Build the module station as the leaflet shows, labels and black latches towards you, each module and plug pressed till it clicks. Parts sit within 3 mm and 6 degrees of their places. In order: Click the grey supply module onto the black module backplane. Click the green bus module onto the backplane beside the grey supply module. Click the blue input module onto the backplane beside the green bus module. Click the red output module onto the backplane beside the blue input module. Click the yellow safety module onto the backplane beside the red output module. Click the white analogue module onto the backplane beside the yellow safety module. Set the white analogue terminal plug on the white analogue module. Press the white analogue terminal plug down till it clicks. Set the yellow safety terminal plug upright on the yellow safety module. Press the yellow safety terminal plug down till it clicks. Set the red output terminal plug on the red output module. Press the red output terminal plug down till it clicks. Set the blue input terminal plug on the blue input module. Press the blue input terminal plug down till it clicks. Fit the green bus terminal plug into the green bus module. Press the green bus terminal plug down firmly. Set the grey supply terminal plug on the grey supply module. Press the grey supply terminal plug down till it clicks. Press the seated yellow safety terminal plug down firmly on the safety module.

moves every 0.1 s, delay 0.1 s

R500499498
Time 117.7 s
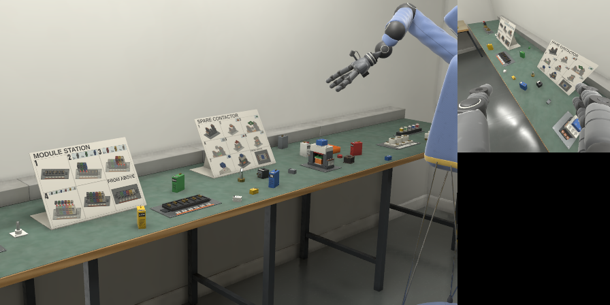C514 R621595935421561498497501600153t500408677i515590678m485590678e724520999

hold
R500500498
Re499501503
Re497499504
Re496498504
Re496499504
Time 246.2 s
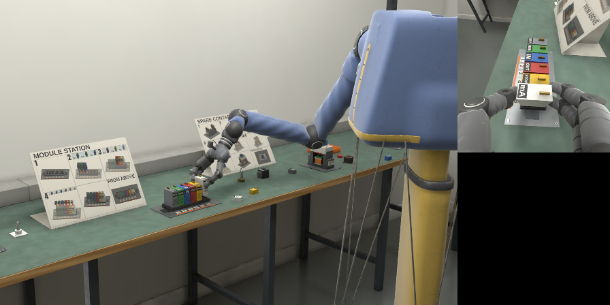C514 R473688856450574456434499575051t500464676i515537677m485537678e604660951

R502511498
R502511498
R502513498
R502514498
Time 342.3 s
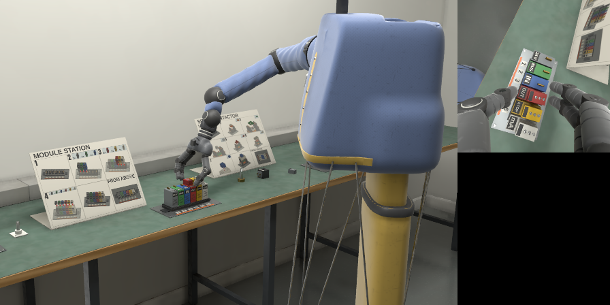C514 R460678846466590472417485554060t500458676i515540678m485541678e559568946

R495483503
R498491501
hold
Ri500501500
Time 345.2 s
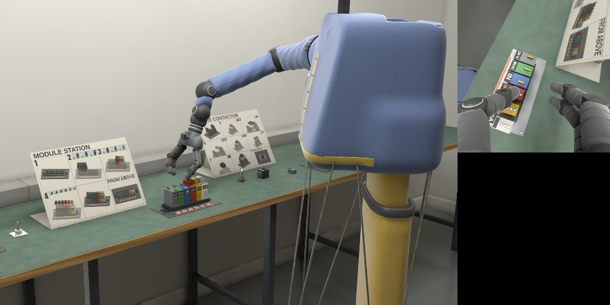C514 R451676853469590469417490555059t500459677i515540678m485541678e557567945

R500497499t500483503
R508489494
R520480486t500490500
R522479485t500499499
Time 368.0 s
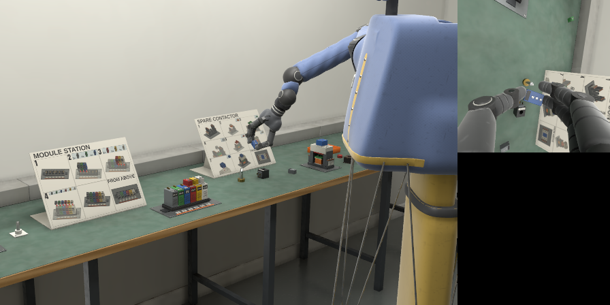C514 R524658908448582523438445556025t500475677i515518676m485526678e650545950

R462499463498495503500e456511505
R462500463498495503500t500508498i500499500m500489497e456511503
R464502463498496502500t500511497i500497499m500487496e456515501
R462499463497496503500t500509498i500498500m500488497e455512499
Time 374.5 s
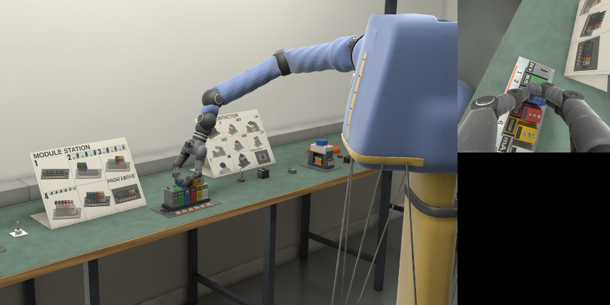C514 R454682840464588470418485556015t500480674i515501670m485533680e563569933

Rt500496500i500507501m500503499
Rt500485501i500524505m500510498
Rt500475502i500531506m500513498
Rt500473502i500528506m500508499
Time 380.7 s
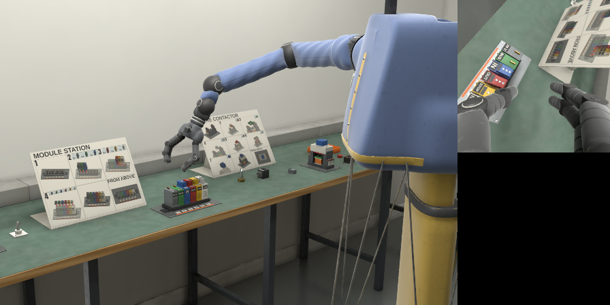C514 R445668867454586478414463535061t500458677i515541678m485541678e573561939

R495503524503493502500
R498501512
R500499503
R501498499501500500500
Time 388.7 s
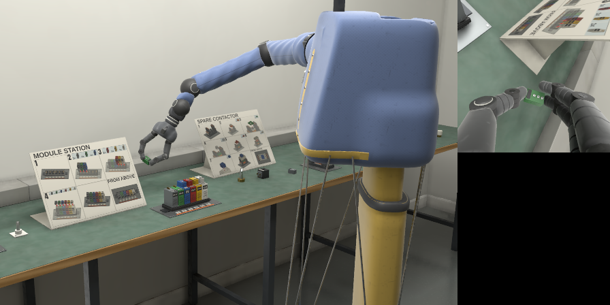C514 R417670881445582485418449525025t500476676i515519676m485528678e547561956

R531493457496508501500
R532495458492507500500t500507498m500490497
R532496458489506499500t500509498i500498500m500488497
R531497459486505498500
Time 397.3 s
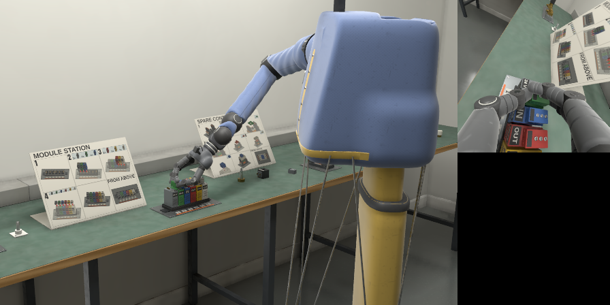C514 R450682834432566467433464565008t500488673i515498668m485537680e552578954

Rt500530481i500495498m500453482
Rt500532479i500494497m500451481
hold
R501500499t500531480
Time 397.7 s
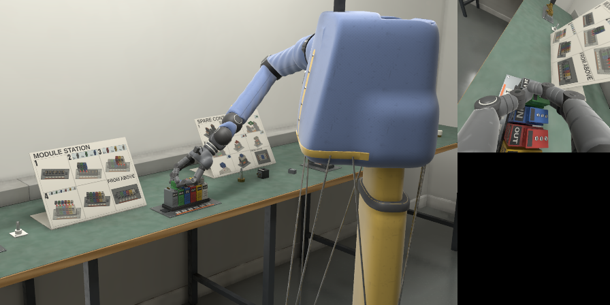C514 R450682834432566467433464565006t500489672i515497667m485537680e552578954

hold
R501500499
R501502499
R501503499
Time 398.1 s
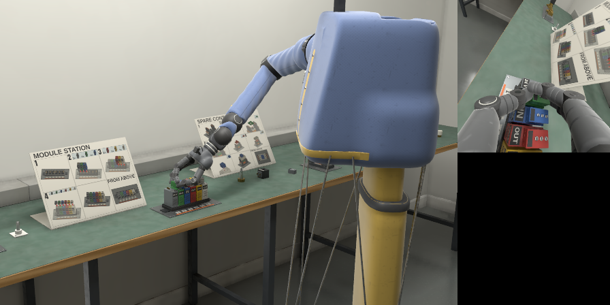C514 R450682834432566467433464565006t500489672i515497667m485537680e552578954

R502504499
R502506499
R502507500
R502508500
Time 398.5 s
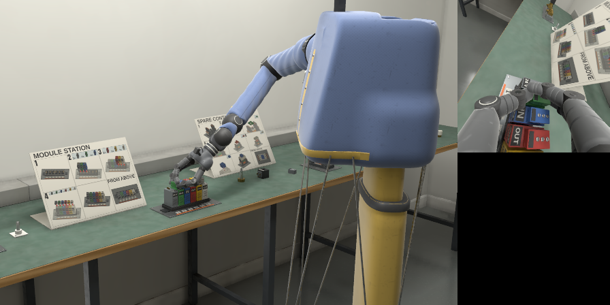C514 R450683834432566467434464565006t500489671i515497667m485538680e552579954

hold
hold
R502506500t500529482m500449480
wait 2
R502503500
R502500499t500522487i500496498m500460487
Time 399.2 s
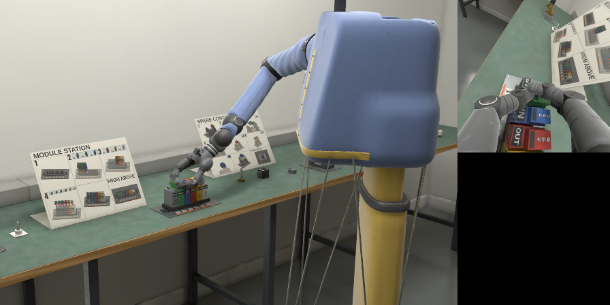C514 R450683834432566467434464565006t500490671i515497667m485538680e552579954

R501499499t500508497i500499500m500486498
Rt500499500i500501500m500501500
R502498499t500498500i500502500m500502500
R501497499t500497500i500503501m500503500
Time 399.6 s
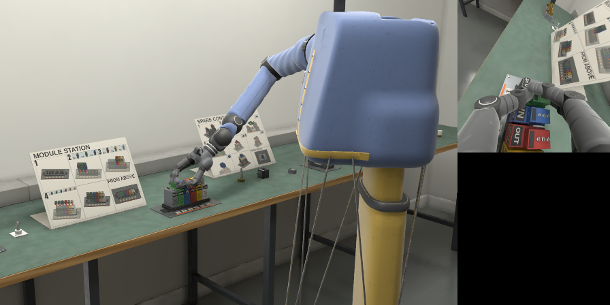C514 R450683834432566467433464566009t500488672i515498667m485540681e552579954

R501496499499499499500t500496500i500505501m500503499
R501495499498498498500t500483503i500526508m500508498
R501491500496496497500t500476504i500532509m500511498
R500487500494494496500t500478504i500532508m500506498
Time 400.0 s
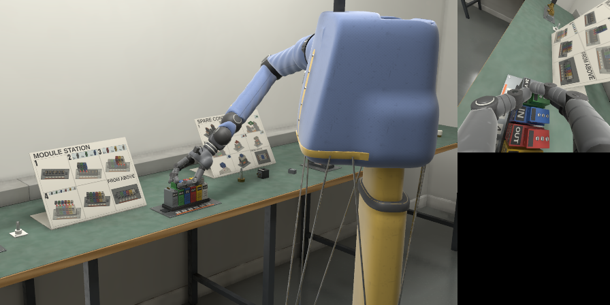C514 R450681834435567463430469565038t500473675i515518674m485547679e553576955

R497481504493493495500t500486502i500521504m500499499
R494478508493493496500m500494499
R495485506496496497500t500497500i500506501m500493500
Rm500493500
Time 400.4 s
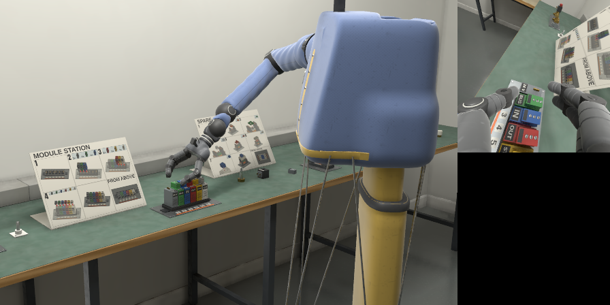C514 R449674836442566452424478561060t500459677i515538678m485546678e557570957

R500498498
hold
R500498500
R493496508
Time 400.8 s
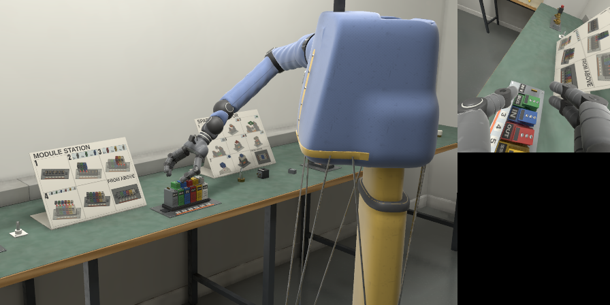C514 R448674836443567452424479561060t500458676i515540678m485541678e557570957

R486495516
R484497518
R486500516
R492504509
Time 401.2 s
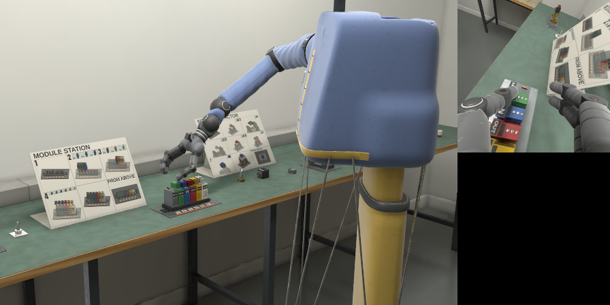C514 R443673843443567452423479561060t500458676i515540678m485541678e558568958

R497507502e496500499
R501508498
R503508498
R504510498
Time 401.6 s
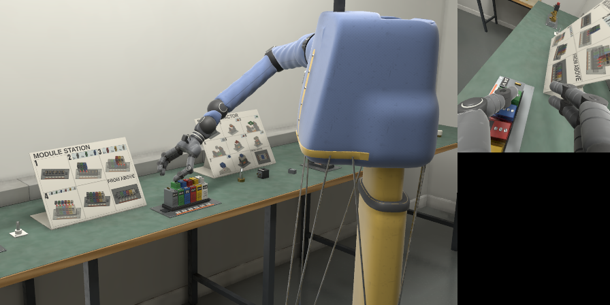C514 R441676844443566451423479561058t500460676i515540678m485541678e556568957

R504514499t500498501
R502516500t500495502
R501517500
R501517501503500501500t500491503
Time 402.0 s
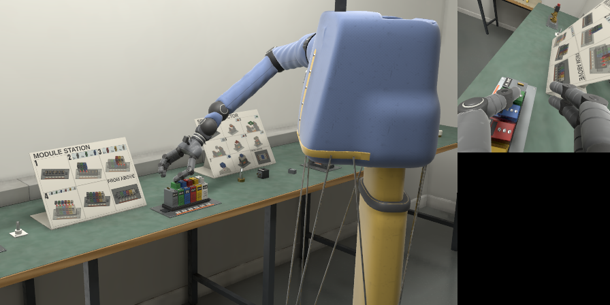C514 R442677844444565449423482561053t500465674i515540678m485541678e556569957

Rt500489503
R500516501t500487504
R500516501t500485504
Rt500484504
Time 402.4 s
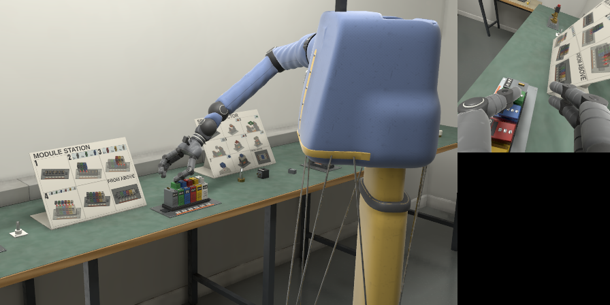C514 R442677844444565448423483561053t500465675i515540678m485541678e556569957

R501518500t500483504
R501519500t500482504
Rt500481504
R501517500t500480504
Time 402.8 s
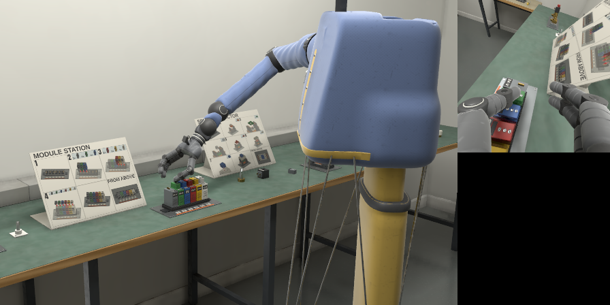C514 R442677844445565448423483561055t500463675i515540678m485541678e556569957

R499511501t500479504
R498504501t500479504
R499498500t500480503
R502492497t500482501
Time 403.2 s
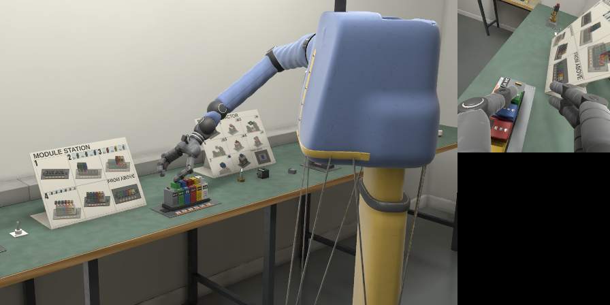C514 R440675846444566450423482561063t500455678i515540678m485541678e557569958

R513484488t500486500
R523477482t500493499
R518483487t500511499
Rt500515499
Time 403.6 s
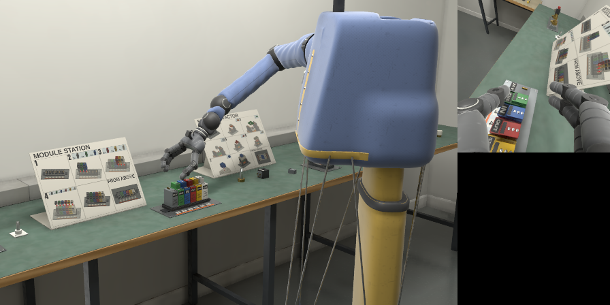C514 R447668841443566452424479561070t500448678i515540678m485541678e560566959

Rt500513499
Rt500507499
Rt500503499
hold
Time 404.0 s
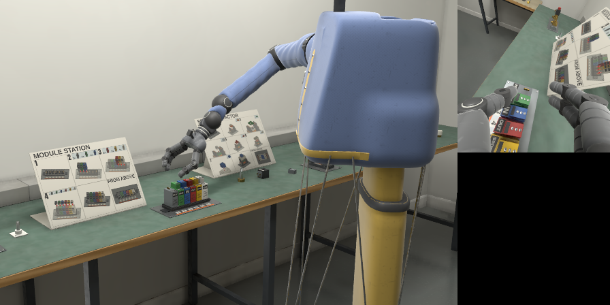C514 R446669841443566451423479561061t500457677i515540678m485541678e560567958

R502495501503499501500
R503490506509499501500
R503488510514499501500
R502489513517499502500
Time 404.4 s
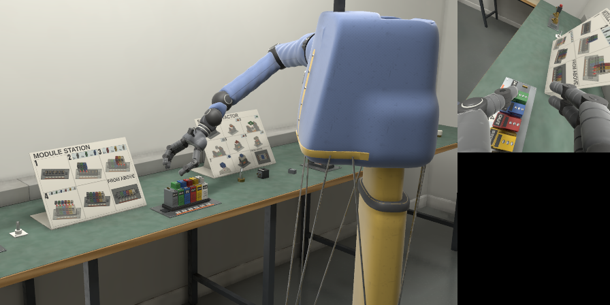C514 R447666844443571459423471557060t500458677i515540678m485541678e560565959

R503492515519498502500e494492499
R504493516519498502500e494493499
R504493516519497502500e493493499
R505495517519497501500e492497498
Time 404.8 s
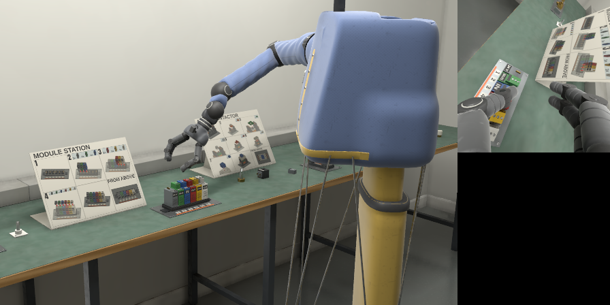C514 R448663853441578479422453541060t500458677i515540678m485541678e557562959

R505495518519496501500e492497497
R506495519520496501500
R506495521519495501500
R507496522519494500500
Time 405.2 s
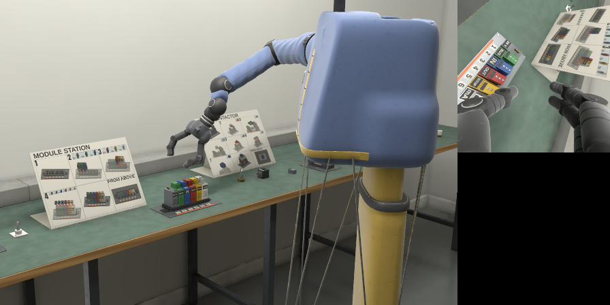C514 R451662862441581497421443521060t500458677i515540678m485541678e555560958

R509497523519494500500
R509497523518494500500
R510497525518493499500
R511497526518492498500
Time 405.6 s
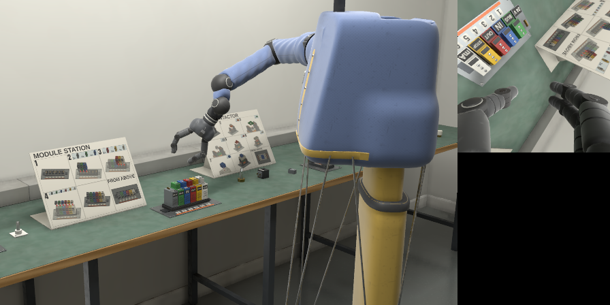C514 R454661872441580510419441499060t500458677i515540678m485541678e555559958

R511497526517491497500
R512497527517491496500
R514497527516491496500
R515498527515491496500
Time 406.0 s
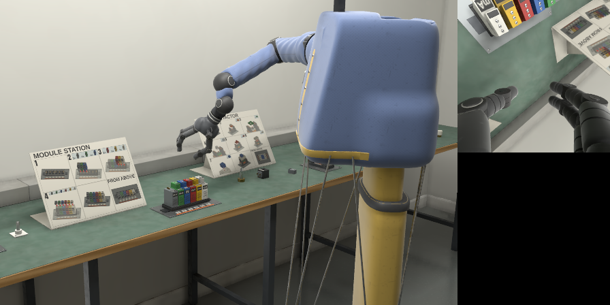C514 R460660887443579523419450471060t500458677i515540678m485541678e560558960

R516498527515490495500
R516498527515490494500
R517498527515490494500
R518499527514490494500
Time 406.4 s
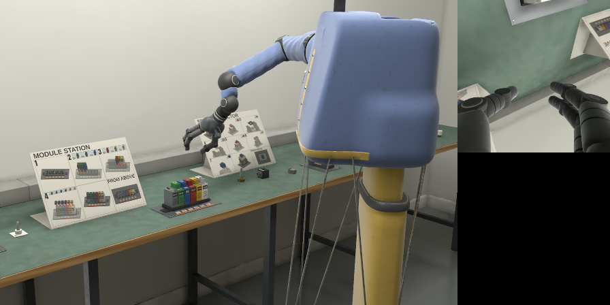C514 R468660900446578531422466448060t500458677i515540678m485541678e570555961

R519499526514490493500
R520499526514489492500
R520499525513489492500
R521499525512490492500
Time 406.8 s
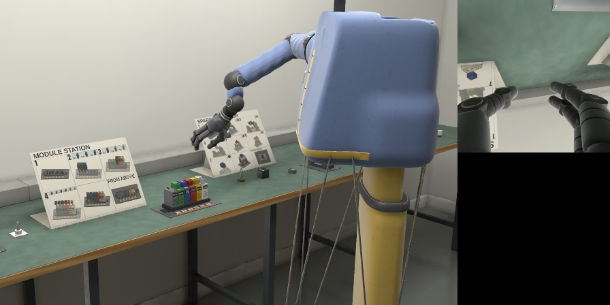C514 R475660910449578537428484432060t500458677i515540678m485541678e581552963

R522499525512490491500
R523499524512489490500
R523500524512489490500
R524500523512489490500
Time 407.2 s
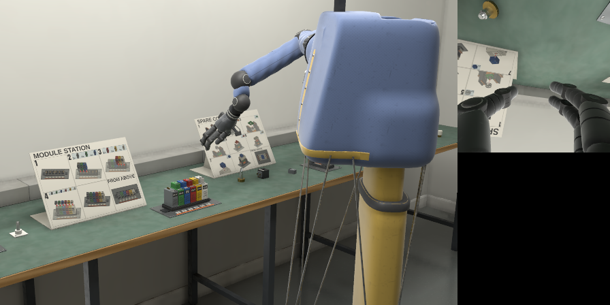C514 R486661923454578543442511419060t500458677i515540678m485541678e593548963

R525501522511489490500e531492499
R525501522511490490500e530493498
R525500521510490489500e529493497
R526500521510489488500e528490496
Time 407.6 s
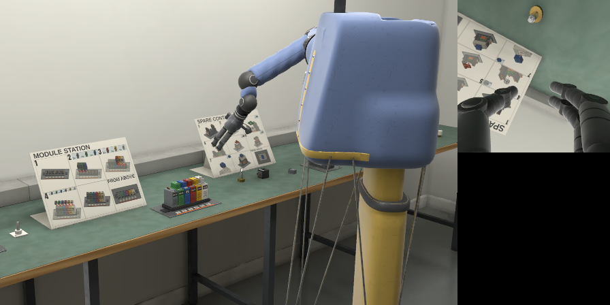C514 R496661933458578548457529415060t500458677i515540678m485541678e604545962

R528503519510489488500
R528502519509489488500
R527501518509489488500
R528502518509489488500
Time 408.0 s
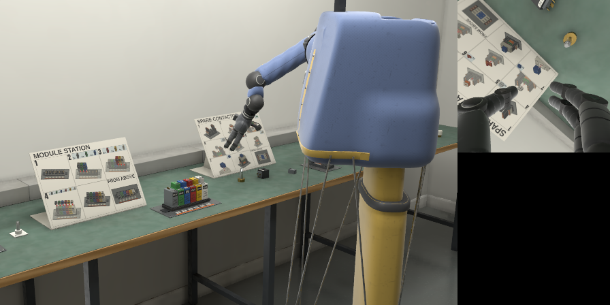C514 R510663943465578552483549415060t500458677i515540678m485541678e615541961

R529502517508489487500
R529503516507489487500e524491495
R529503516507490487500e522493495
R529504515506490486500
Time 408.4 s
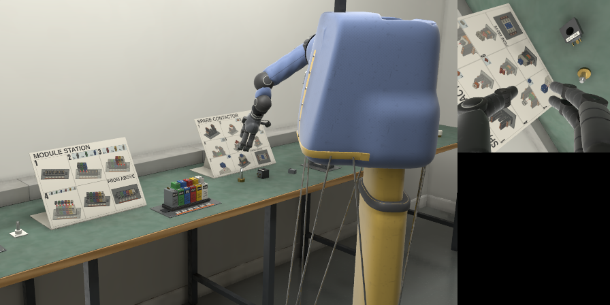C514 R523665951472578555508559420060t500458677i515540678m485541678e624537959

R529504513505489486500
R530505513505489486500
R530504512505490485500
R529505511504490485500e509494497
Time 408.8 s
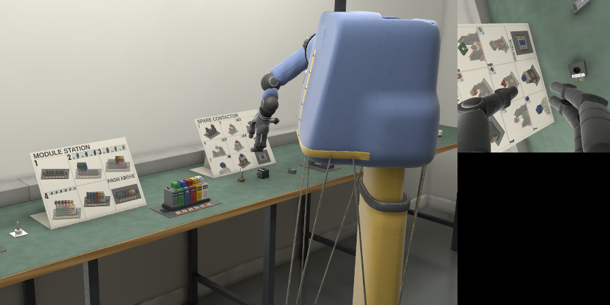C514 R536668957480580557534560428060t500458677i515540678m485541678e630532957

R529506510503490484500e507494497
R529506510502491484500e504495498
R528507509501491484500
R527507508501491484500
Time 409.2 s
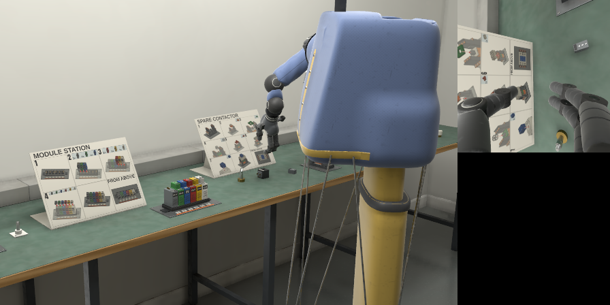C514 R549672962491582556558550436060t500458677i515540678m485541678e632530956

R526507506500492483500
R525508505499493483500
R523509506498493482500
R522509505498494482500
